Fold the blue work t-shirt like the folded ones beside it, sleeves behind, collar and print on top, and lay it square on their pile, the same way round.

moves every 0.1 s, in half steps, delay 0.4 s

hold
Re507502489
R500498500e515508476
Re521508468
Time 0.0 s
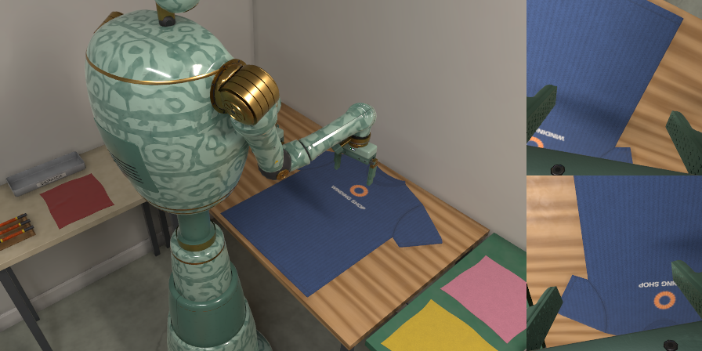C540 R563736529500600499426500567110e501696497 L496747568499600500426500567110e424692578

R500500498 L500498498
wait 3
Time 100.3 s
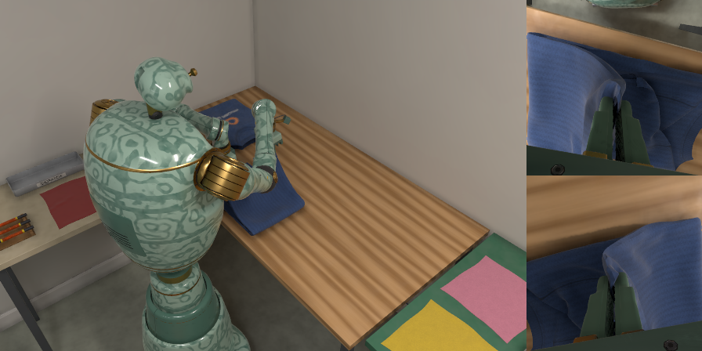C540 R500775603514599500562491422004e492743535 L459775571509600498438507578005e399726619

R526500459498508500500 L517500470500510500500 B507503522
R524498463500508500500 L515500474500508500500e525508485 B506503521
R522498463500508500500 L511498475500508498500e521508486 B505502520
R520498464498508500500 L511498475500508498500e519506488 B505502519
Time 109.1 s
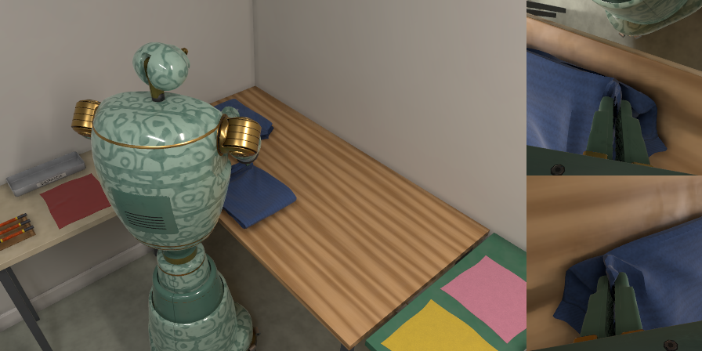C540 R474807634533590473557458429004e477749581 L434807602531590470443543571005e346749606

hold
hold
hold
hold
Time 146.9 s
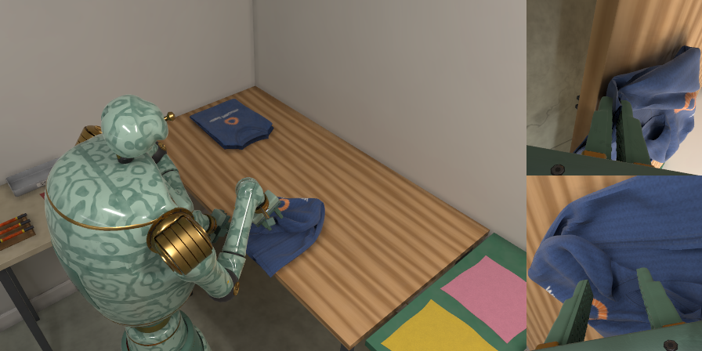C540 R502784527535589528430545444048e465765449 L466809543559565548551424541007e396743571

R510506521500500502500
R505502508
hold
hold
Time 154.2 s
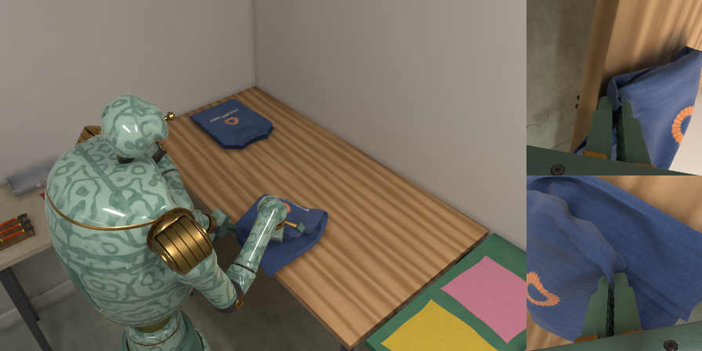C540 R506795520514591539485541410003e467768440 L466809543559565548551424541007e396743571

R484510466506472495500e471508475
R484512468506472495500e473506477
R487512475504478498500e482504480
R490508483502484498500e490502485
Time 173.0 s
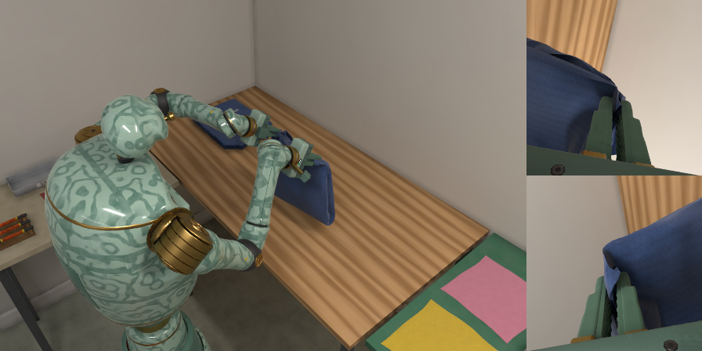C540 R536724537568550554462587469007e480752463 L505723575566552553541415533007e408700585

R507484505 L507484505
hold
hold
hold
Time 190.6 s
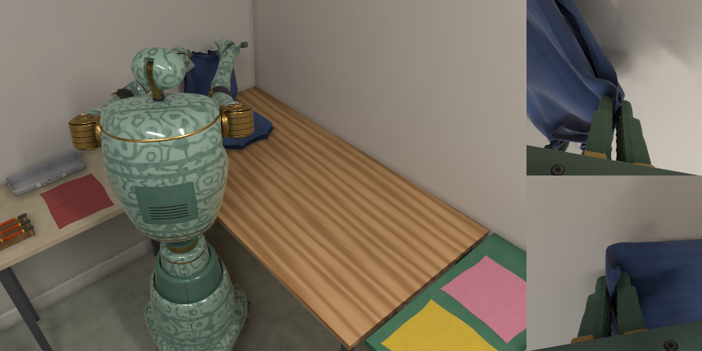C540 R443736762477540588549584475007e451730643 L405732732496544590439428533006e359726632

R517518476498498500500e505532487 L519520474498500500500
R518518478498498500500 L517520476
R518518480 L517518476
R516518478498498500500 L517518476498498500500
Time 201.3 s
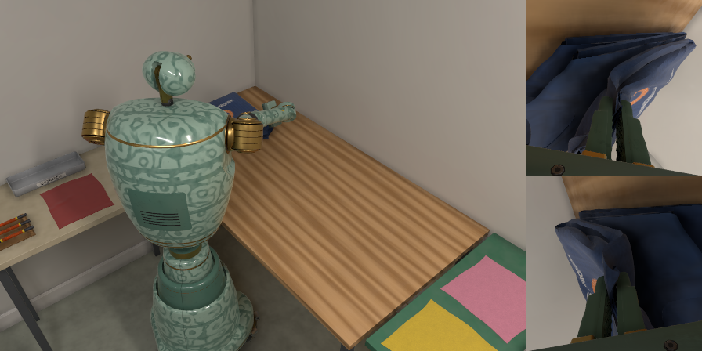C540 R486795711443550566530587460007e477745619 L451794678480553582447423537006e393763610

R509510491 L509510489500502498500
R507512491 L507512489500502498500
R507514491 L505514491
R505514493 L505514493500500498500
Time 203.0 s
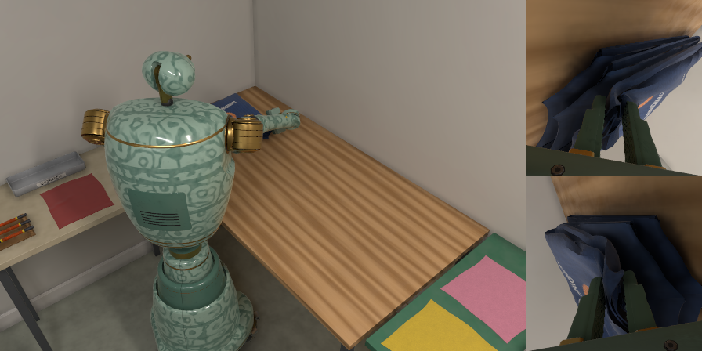C540 R490801707444550566530587460019e480747618 L454800672484552584445425536019e394764607

R518500478 L504498479499502494500
R519500476498498500500 L504496477499504494500
R517500476 L502498480501504494500
R519498476 L502500480502502496500
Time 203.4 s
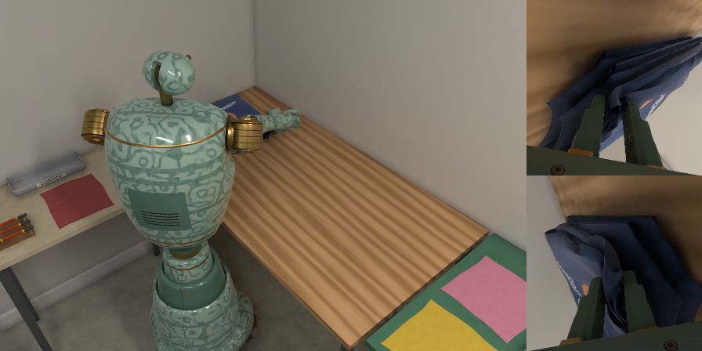C540 R491801706444550566530587460019e479747618 L454801672485552584445425537020e394765607

R519498476498500500500 L504498477502502496500
R520498478 L506498477499504494500e490506497
R518498478 L504500477499504494500e488506499
R518498478 L504498479501504494500
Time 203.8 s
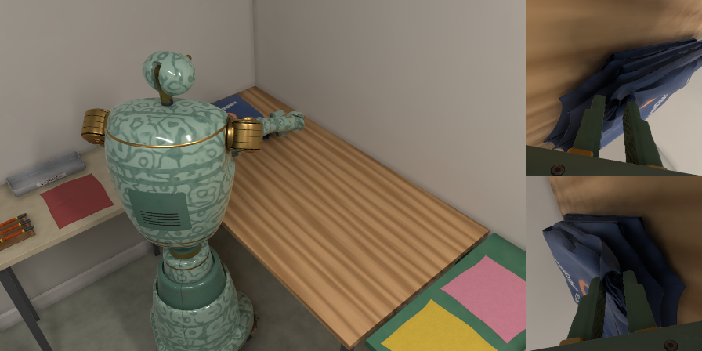C540 R495801701443550565530587460019e479749617 L455801667490553584442428538020e391768605

R518500478498498502500 L504498477501502494500
R518498478 L504498477501502494500
R518498478 L504500479499504494500
R512498481 L502500482500504496500
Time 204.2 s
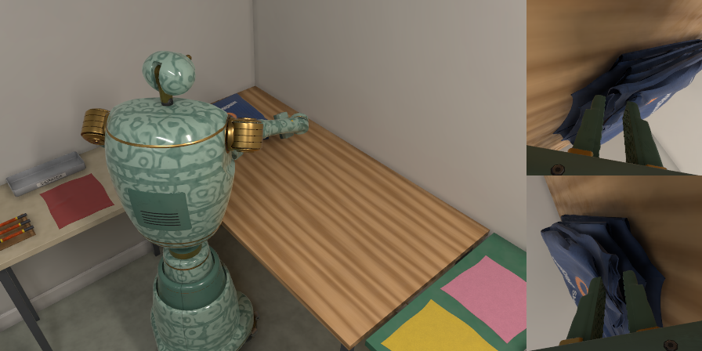C540 R499801696443551565530586459019e478750616 L456801662494553584441430540020e389769604

R510500485 L500500486500502498500
R505500491 L501498492
hold
hold
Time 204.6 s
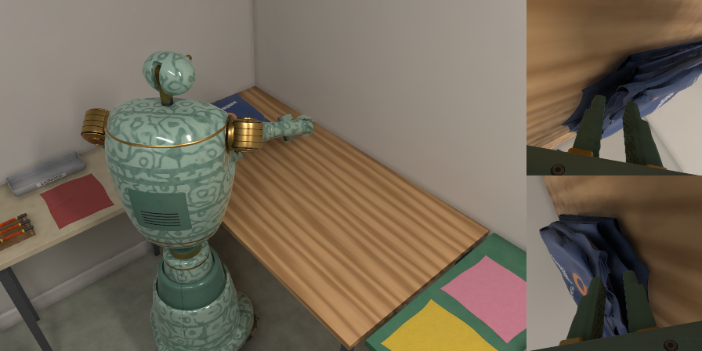C540 R503801692442551564529586458019e480752614 L457800658498553585438433541020e387772602

R505488493500500500503 L499492492500500496503
R512474485500500498510 L496482484499502494510
R520460478 L490472479497504492500
R521452475498500496509 L485464477495504492509
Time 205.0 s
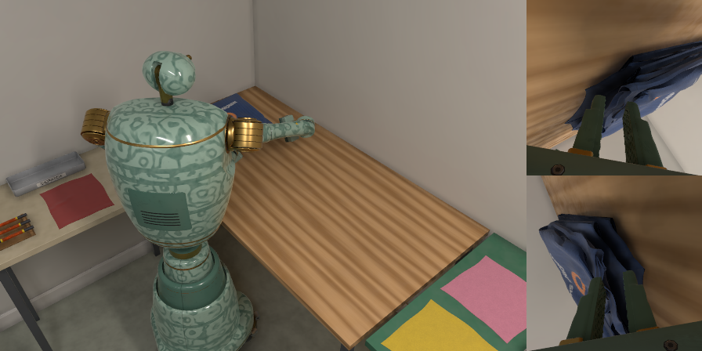C540 R504801690442550564529586458019e480753614 L457800656499553585438433542020e386772601

R523448475498500496500 L484460480495504492500
R521450475497500494516 L480456484493502493516e481508496
R520454478497502492500 L475458491487502495500
R518454480497502490516 L472454497484502498516
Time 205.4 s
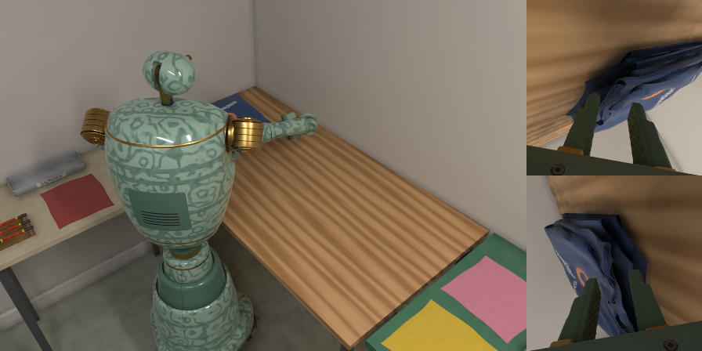C540 R507794687443552564530586458038e479754613 L456796653503555584436437544039e384774600

R516456482497502490500 L466454502484502498500
R518456482497502490515 L460452506484500498515
R516458482497502490500 L457452513482500498500
R514458482497502488516 L457452515482502498516
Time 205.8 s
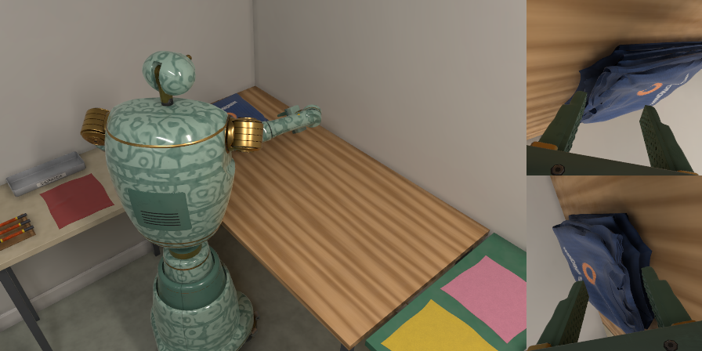C540 R512784682447556563534583455068e478755613 L451787650508561579435443550069e379776598

R512458485497504488500 L458452517484502500500e520496496
R510462485497504490500 L460454517486500500500e524492501
R507478491 L477472511490500499500e506490519
R504492498 L494490503e479486543
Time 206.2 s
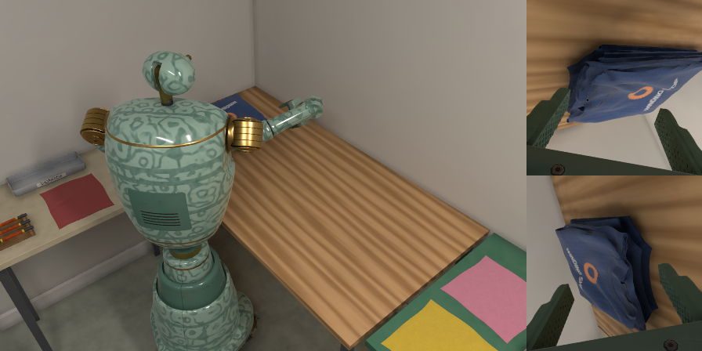C540 R516775678453562563540579453099e479756612 L443777652511571570434452558100e379777596

R500498500 Le464480554
Le460476557
Le460470559
Le460464561
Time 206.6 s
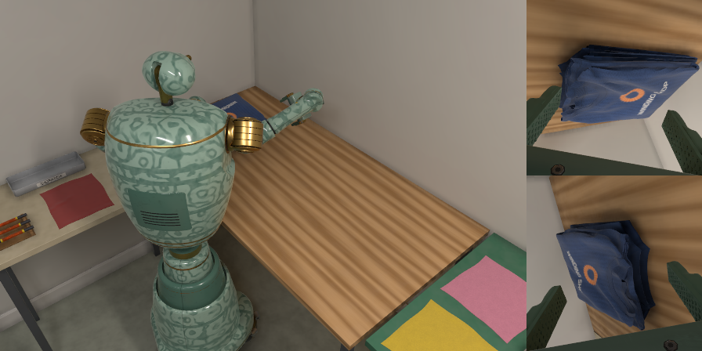C540 R518768676458566563543575450101e480757611 L437769654512577563435458563102e382776597

Le461454565
Le463446564
Le463436566
Le467426564
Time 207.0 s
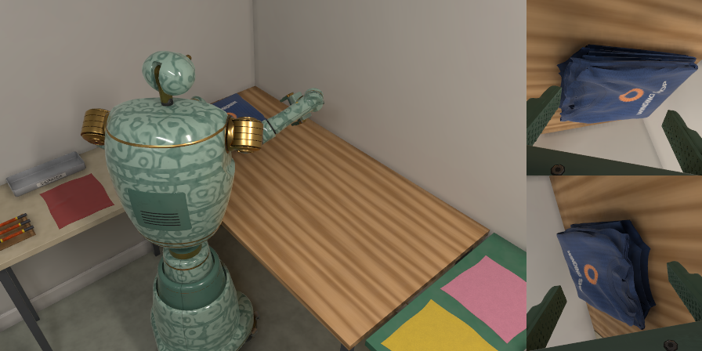C540 R518768676458565563543575450101e481757611 L437769655512576564435458563102e374771609

Le473420561
Le478414555
L500500498e483408550
R502494498500500498508 L496494498496502500508e486408540
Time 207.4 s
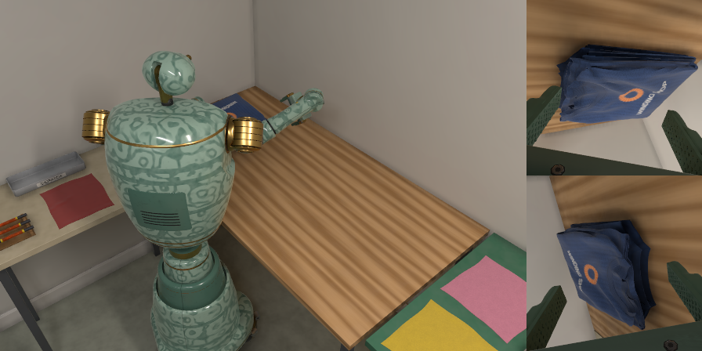C540 R518768676458565563543576451101e481757611 L436769655512576564434458562102e366760623

R507480491497500494500 L483478506490502499500e475430527
R510466485495502491500 L471460511484502500500
R512462483495504489500 L465454514480502500500
R514460482495504489500 L466450518480502502500
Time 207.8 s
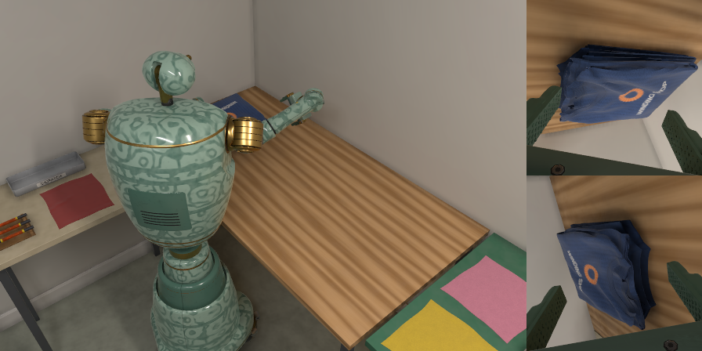C540 R518768676458565563543575450102e481757611 L436769655512576564434458563102e361742635

R512458485495502489500 L466452518480502502500
R510460485493502489500 L466452518480502502500
R510462483493502489500 L464452520480502502500
R510464483495502491500 L466454520482502502500
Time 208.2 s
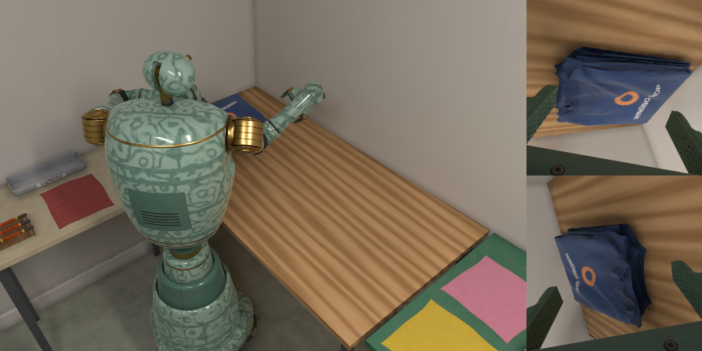C540 R520762673464570561547570447109e485759609 L430761657512583554435466568110e354729639

R510462485495502491500 L466454522482502502500
R509464487493502491500 L468456522482502502500
R509472489495500492500 L474464519484500502500
R505480491497500494500 L481474514490500501500
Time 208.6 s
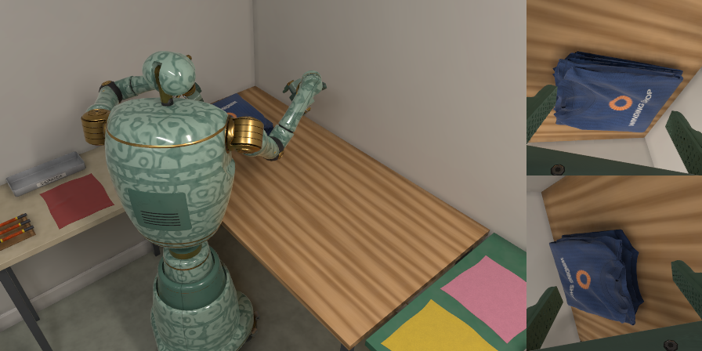C540 R523753670472577558553563442109e500762603 L423751662512590541437475573110e347721640

R502488496 L491486507e500496500
L496496500498500500500
hold
hold
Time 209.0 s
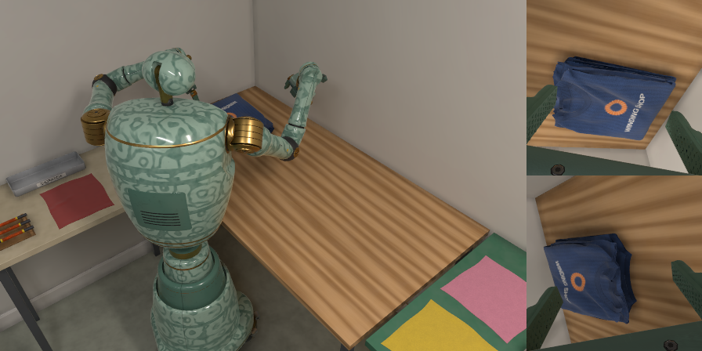C540 R525747667478581555556556439109e514759598 L416742666512595529438484577110e342713640

hold
hold
hold
hold
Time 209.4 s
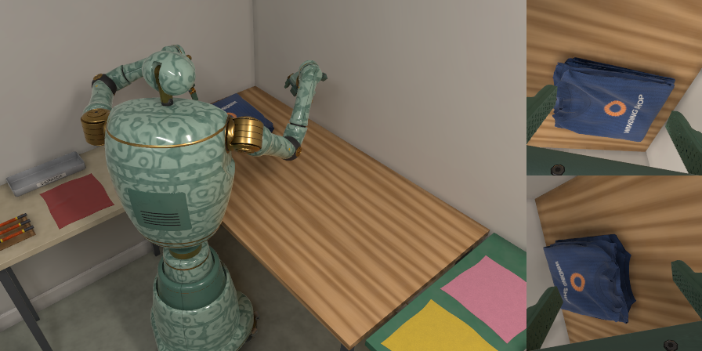C540 R525746667479581555556556439109e516758598 L416741666512595528438485577110e342713639

hold
hold
hold
hold
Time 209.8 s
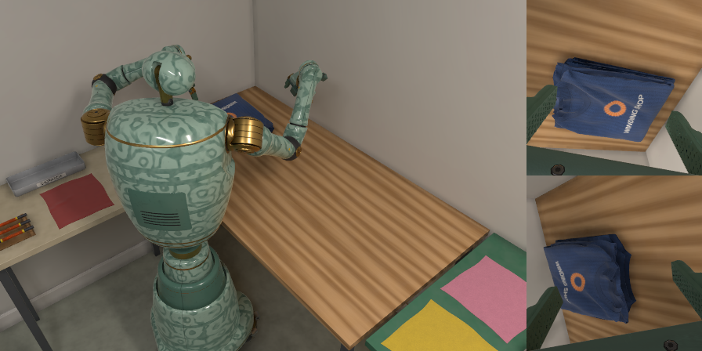C540 R525746667479581555556556439109e516758598 L416741666512595528438485577110e342713640

hold
hold
hold
hold
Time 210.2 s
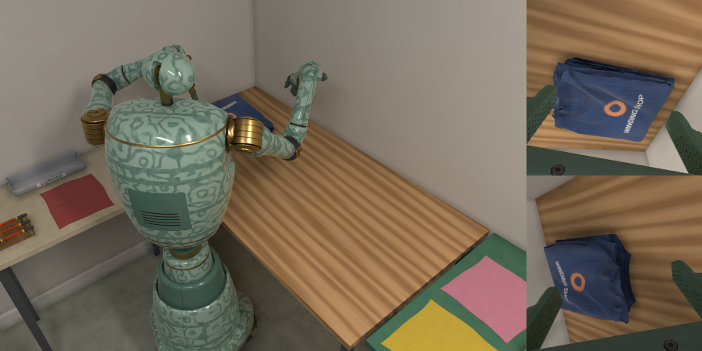C540 R525746667479581555556556439109e516758598 L416741666512595528438485577110e342713640

done
